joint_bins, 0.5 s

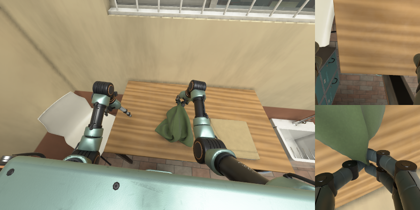R joints 28 -10 71 4 -84 -71, 618 -102 164, 24 24 -94, 23 93 29, 0, tips 0 -10 146, 12 3 147, -12 3 147. L joints 10 12 106 13 -115 94, 455 293 200, 0 0 -100, 0 -100 0, 126, tips 0 75 145, 12 -74 147, -12 -74 147. Torso joints 881. Base. Camera 125 8 831, 56 6 -83, 10 -99 0

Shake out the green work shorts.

129 128 126 128 129 128 1 128 128 128 128 128 128 128 128 128 128 128 128 128 128 128 255 128 128 128 128 128 128 128 128 128 128 128 128 128
